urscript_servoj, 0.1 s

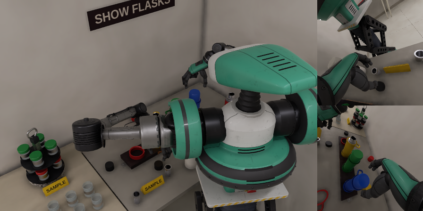R joints 87 20 -82 69 106 -64 -37, 540 36 272, 0 0 -100, 16 99 0, 77, tips 15 1 124, 24 92 126, 6 93 125, -10 40 66, -22 39 59. L joints 90 88 -114 125 114 -74 -102, 230 269 134, 0 0 -100, 63 78 0, 54, tips 15 -13 124, 24 -81 126, 6 -82 125, -10 -40 66, -21 -39 60. Torso joints 385. Base. Camera -723 358 1116, 80 -8 -60, -13 -99 -3
servoj([1.5205, 0.3543, -1.4397, 1.2041, 1.8432, -1.1092, -0.6467]) # right
rq_move(51) # right
set_thumb([0.015, 0.001, 0.124]) # right
set_index([0.024, 0.092, 0.126]) # right
set_middle([0.006, 0.093, 0.125]) # right
set_ring([-0.010, 0.040, 0.066]) # right
set_little([-0.022, 0.039, 0.059]) # right
servoj([1.5776, 1.5309, -1.9834, 2.1731, 1.9948, -1.2980, -1.7777]) # left
rq_move(112) # left
set_thumb([0.015, -0.013, 0.124]) # left
set_index([0.024, -0.081, 0.126]) # left
set_middle([0.006, -0.082, 0.125]) # left
set_ring([-0.010, -0.040, 0.066]) # left
set_little([-0.021, -0.039, 0.060]) # left
set_torso([0.385])
set_base([0.000, 0.000, 0.0000])

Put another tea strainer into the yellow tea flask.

servoj([1.5208, 0.3553, -1.4397, 1.2061, 1.8429, -1.1088, -0.6456]) # right
set_index([0.024, 0.093, 0.125]) # right
set_middle([0.006, 0.092, 0.125]) # right
set_little([-0.021, 0.040, 0.059]) # right
servoj([1.5523, 1.4346, -1.9848, 2.1734, 1.9658, -1.3255, -1.8450]) # left
set_thumb([0.015, -0.012, 0.124]) # left
set_middle([0.006, -0.081, 0.125]) # left
set_ring([-0.010, -0.041, 0.066]) # left
set_base([0.000, 0.000, 0.0003])
